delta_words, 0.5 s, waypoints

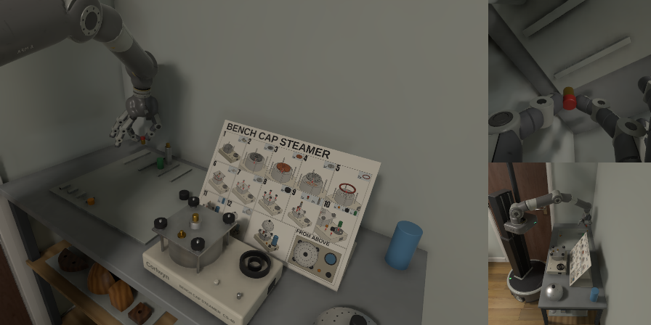R -364 457 1070, -12 98 16, -89 -4 -46, 12, tips 0 -19 174, 30 95 176, 0 16 177, -30 103 172. Base. Camera 1342, 3 45 89, 100 -7 0

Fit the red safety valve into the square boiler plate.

R right 44 up 42 near 96 tipaway 0 close 12t500528486i500501500m500457473r500492504 B500500500
